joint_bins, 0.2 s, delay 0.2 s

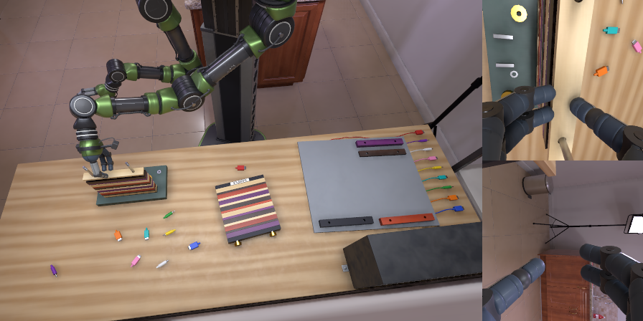R joints 50 -20 135 0 -80 0, 359 -553 967, 62 -74 -26, 17 -20 97, 34, tips 0 -26 146, 12 25 146, -12 25 146. L joints -46 55 57 129 88 60, 660 -200 1070, 25 12 -96, 87 40 27, 14, tips 0 16 144, 12 -15 145, -12 -15 144. Torso joints 608. Base. Camera 899 387 1923, -45 -15 -88, -32 95 0

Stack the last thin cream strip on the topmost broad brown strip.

128 128 128 128 128 128 69 128 128 128 128 128 128 128 128 128 128 128 128 128 128 128 0 128 134 132 128 124 130 128 125 130 128 128 128 128
